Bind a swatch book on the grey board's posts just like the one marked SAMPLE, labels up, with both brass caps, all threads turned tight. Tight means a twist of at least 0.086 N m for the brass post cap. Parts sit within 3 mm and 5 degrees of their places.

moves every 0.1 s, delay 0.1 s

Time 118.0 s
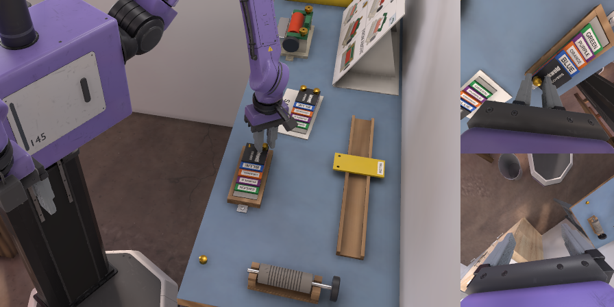C545 R425659368500600500568500574094e345626354 L523743494500600500407500462024e501618534

hold
hold
L500500500500477500500
L500500500500453500500
L500499500501436500500
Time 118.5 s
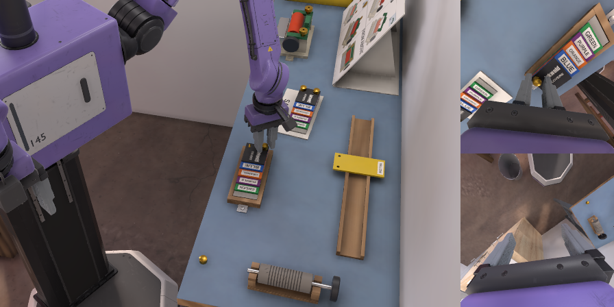C545 R425659368500600500568500574094e345626354 L523743494500600500409500458024e501617533

L499499500500432500500e500485466
L499499499500432500500
L499500500500432500500
L500500501500432500500
L501500501500432500500
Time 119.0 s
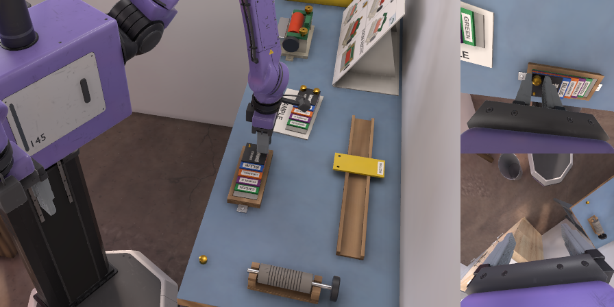C545 R425659368500600500568500574094e345626354 L523743494500600500486500401024e501611518

L500500500500432500500
L500500500500432500500
L500500500500432500500
L500500500500432500500
L500500500500432500500
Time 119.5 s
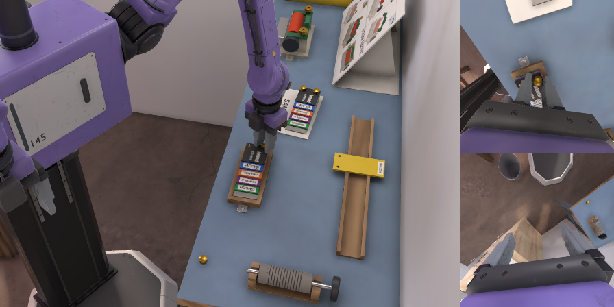C545 R425659368500600500568500574094e345626354 L523743494500600500579500438024e501608506

L500500500500432500500
L500500500500432500500
L500500500499432500500
L500500500499432500500
L499500500499432500500
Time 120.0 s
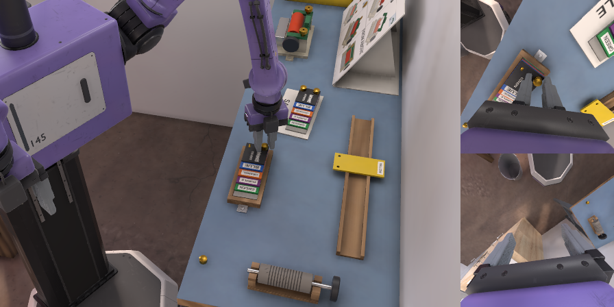C545 R425659368500600500568500574094e345626354 L523743494500600500593499537024e500608498

L500500500500432501500
L499500500500432501500
L500500500500432500500
L500500500500432500500
L500500500500432500500
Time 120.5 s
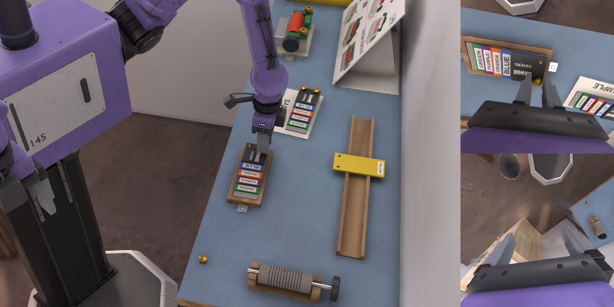C545 R425659368500600500568500574094e345626354 L523743494500600500515500599024e499608491

L500500500500432500500e496503477
L500500500500432500500
L500500500500432500500
L500500499500432500500
L500500500500432500500
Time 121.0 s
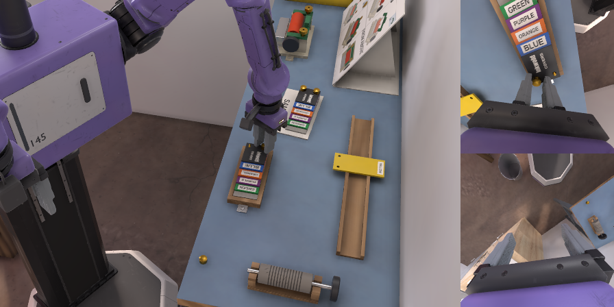C545 R425659368500600500568500574094e345626354 L523743495500600501422500563024e497609482

L500500500500432500500
L500499500500432500500e494508478
L500500500500432500500
L500500500500432500500
L500500500500432500500e495507484
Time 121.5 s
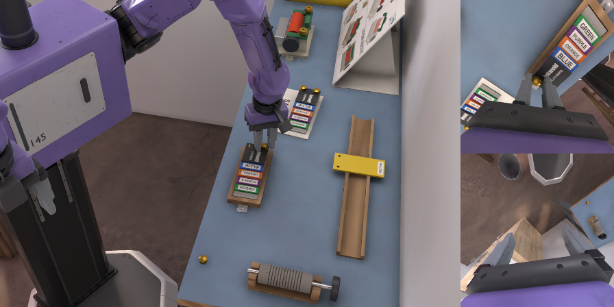C545 R425659368500600500568500574094e345626354 L523743494500600500406500465024e495613471

L500500500500435500500
L500500501500455500500
L500500500500477500500
hold
L500500500500499500486
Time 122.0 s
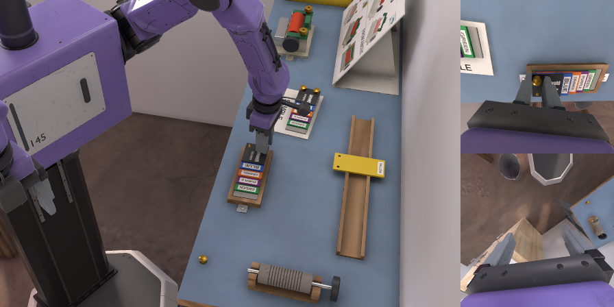C545 R425659368500600500568500574094e345626354 L523743494500600500461500408024e493615467

hold
hold
hold
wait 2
L500500500500523500500e500499501
L500500500500546500500
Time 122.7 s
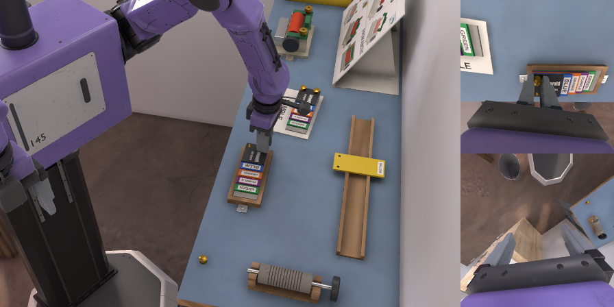C545 R425659368500600500568500574094e345626354 L523743494500600500462500408017e493615467

L500500500500564499500
L500500500500568499500e503493514
L499500500500569500500
L499500500500569500500
L500500500500568500500
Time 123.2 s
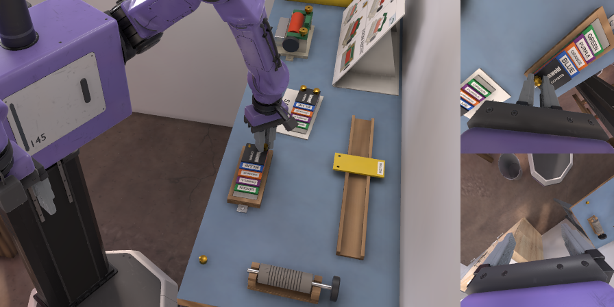C545 R425659368500600500568500574094e345626354 L523743494500600500405500468017e494613471

L500500500500568500500
L500500500500568500500
L500500500500569500500
L500500500500569500500
L500500500500568500500
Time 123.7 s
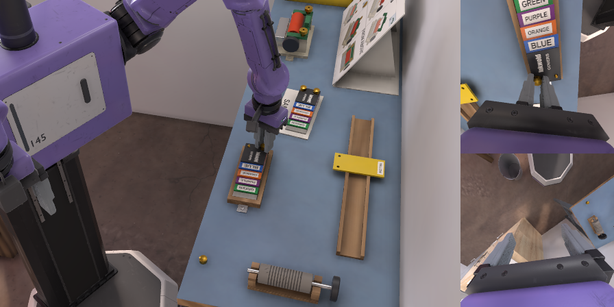C545 R425659368500600500568500574094e345626354 L523743494500600501424500565017e497609482

L500500500500568501500
L500500500500568501500
L500500500500568501500
L499500500500568500500
L499500500500568500500
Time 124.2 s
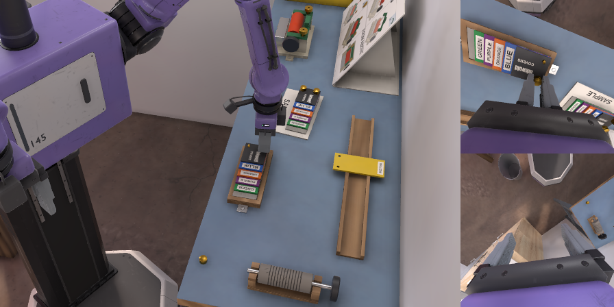C545 R425659368500600500568500574094e345626354 L523743494500600500518500598017e499608491

L499500500500568500500
L500500500500568500500e503499514
L500500500500568500500
L500500500500568500500
L500500500500568500500
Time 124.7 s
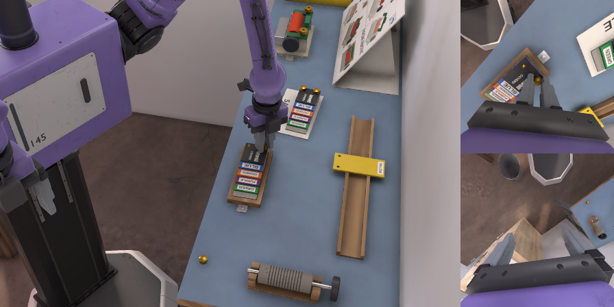C545 R425659368500600500568500574094e345626354 L523743494500600500594500534017e500608498

L500500500500568500500
L500500500500568500500
L500500500500568500500
L500500500500568500500
L500500500500568500500e501504523
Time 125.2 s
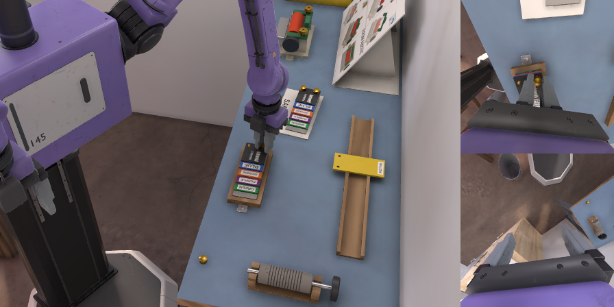C545 R425659368500600500568500574094e345626354 L523744494500600500577500436017e501608505

L500500500500568500500
L500500500500568500500
L500500500500568500500
L500500500500568500500
L500500500500568500500
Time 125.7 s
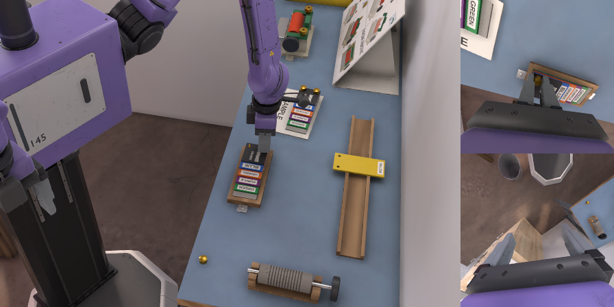C545 R425659368500600500568500574094e345626354 L523744494500600500483500401017e501611518

L500500500500568500500
L500500500500564500510
L500500500500545500507
L500500500500523500500
hold
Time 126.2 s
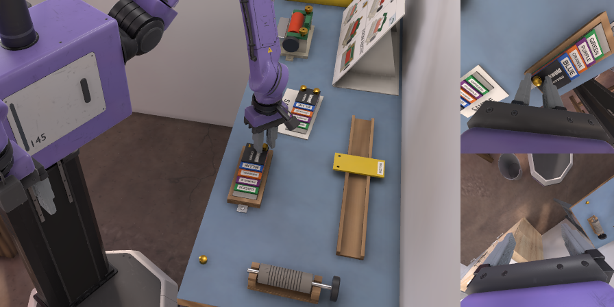C545 R425659368500600500568500574094e345626354 L523744494500600500409500458024e501617532

hold
hold
hold
L500499500500477500500
L500499500500453500500
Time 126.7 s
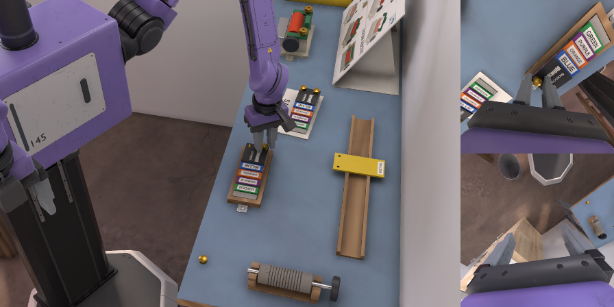C545 R425659368500600500568500574094e345626354 L523744494500600500407500463024e501617533

L500499500500436500500
L500500499500432500500
L500500499500432500500
L500500500500432500500
L500500500500432500500
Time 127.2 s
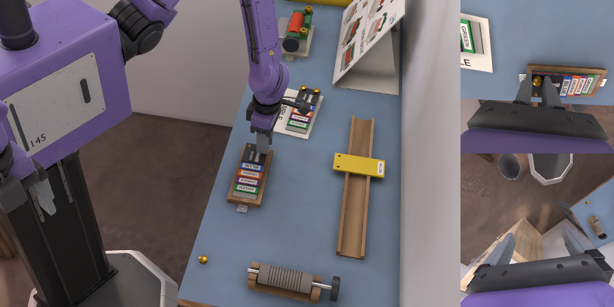C545 R425659368500600500568500574094e345626354 L523743494500600500476500403024e501611520

L500500500500432500500
L500500500500432500500
L500500500500432500500
L499500500500432500500
L499500500500432500500
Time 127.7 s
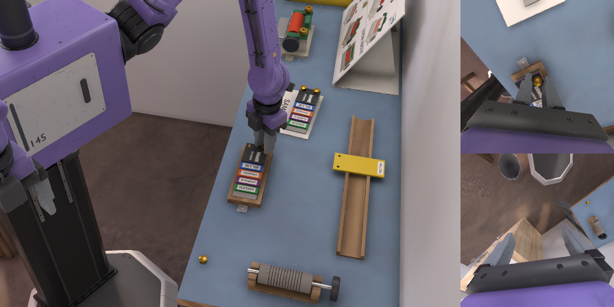C545 R425659368500600500568500574094e345626354 L523744494500600500572500431024e501608507

L499500500500432500500
L500500501500432500500
L500500500500432500500
L500500500500432500500
L500500500500432500500
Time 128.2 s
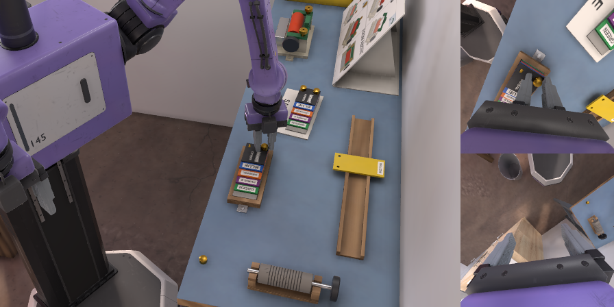C545 R425659368500600500568500574094e345626354 L523744494500600500596500527024e500608499

L500499500500432500500
L500500500500432500500
L500500500499432500500
L500500500499432500500
L500500500500432500500
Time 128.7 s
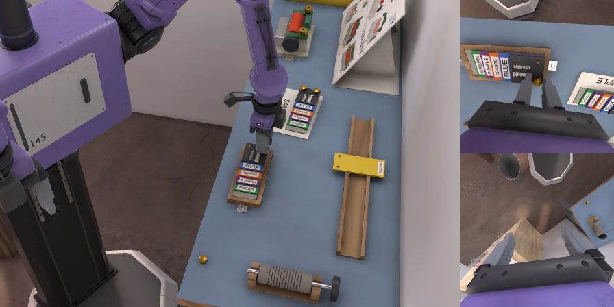C545 R425659368500600500568500574094e345626354 L523743494500600500525500597024e499608492

L500500500500432500500
L500500500500432500500
L500500500500432500500e496504477
L500500500500432500500
L500500500500432500500
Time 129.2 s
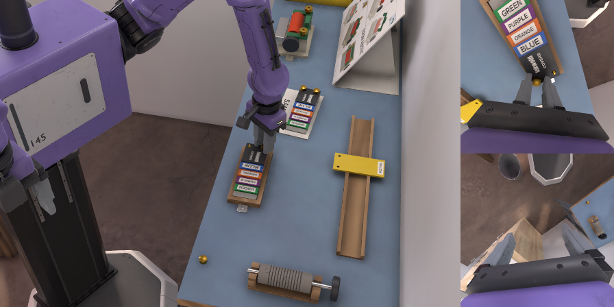C545 R425659368500600500568500574094e345626354 L523743494500600501429500571024e498609484

L500500500499432500500e494507476
L500500500500432500500
L500500500500432500500
L500500500500432500500
L500500500500432500500
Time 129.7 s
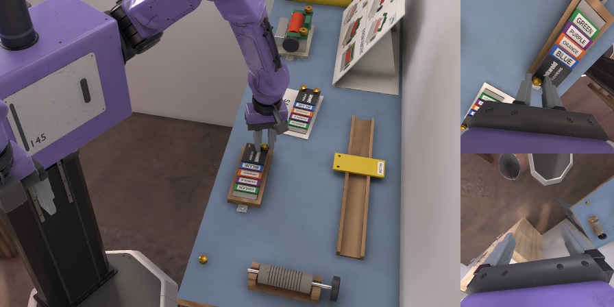C545 R425659368500600500568500574094e345626354 L523744494500600500403500475024e495612472

L500500500500432500500
L500499500500436500500e495506486
L500500500500455500500
L500500500500477500500
L500500500500493500500
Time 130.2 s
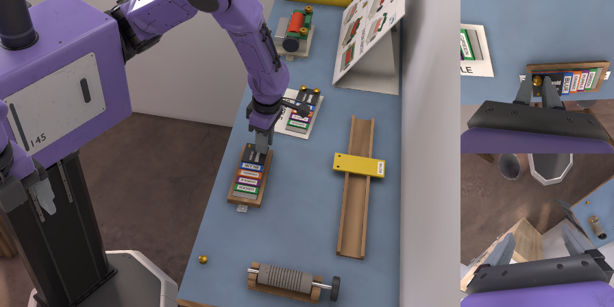C545 R425659368500600500568500574094e345626354 L523743494500600500459500409024e493615466

L500500500500499500486
hold
hold
hold
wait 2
L500500500500522500500
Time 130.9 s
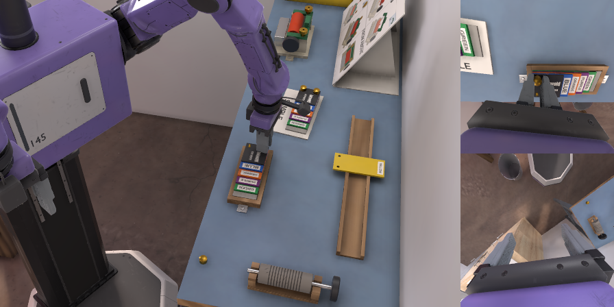C545 R425659368500600500568500574094e345626354 L523743494500600500461500408017e493615466

L500500500500544500500
L500500500500561500500e503494511
L500500500500565500500
L499500500500566500500e504494514
L499500500500567500500
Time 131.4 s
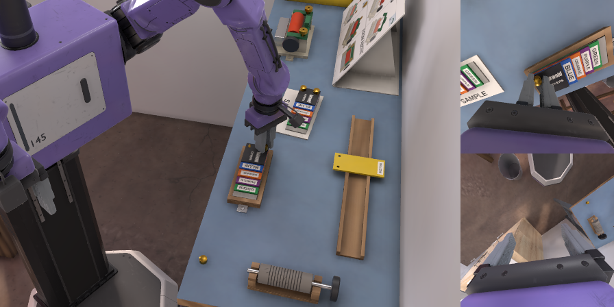C545 R425659368500600500568500574094e345626354 L523743494500600500415500447017e494614470

L499500500499567500500
L500500500499566500500e506493521
L500500500499566500500
L500500500500566500500
L500500500500566500500
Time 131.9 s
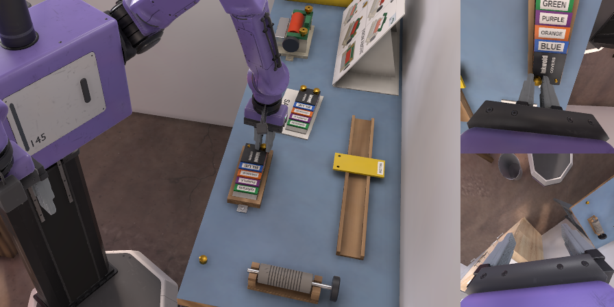C545 R425659368500600500568500574094e345626354 L523744494500600500410500543017e496610478

L500500500500566500500
L500500500500566500500
L500500500500566500500
L500500500500566500500
L499500500500566500500
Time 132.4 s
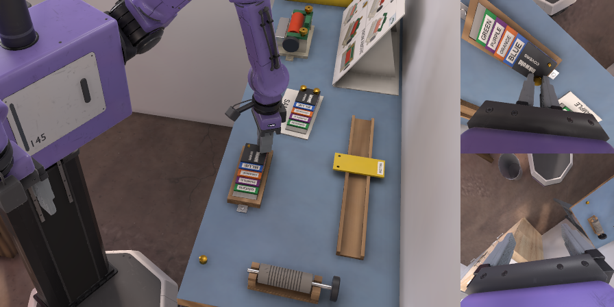C545 R425659368500600500568500574094e345626354 L523744494500600500488500599017e498608488

L499500500500566500500
L499500500500565500500
L500500500500565501500
L500500501500566500500
L500500501500566500500
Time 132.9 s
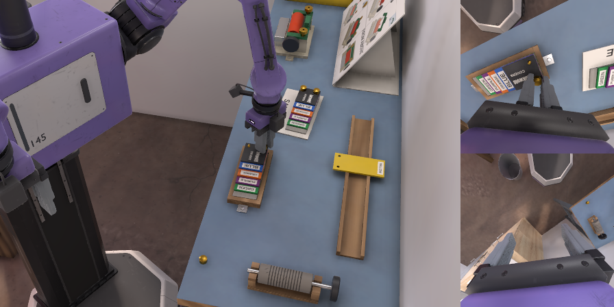C545 R425659368500600500568500574094e345626354 L523744494500600500578500563017e500608495

L500500501500566500500
L500500500500565500500
L500500500500565500500e501501512
L500500500500565500500
L500500500500566500500
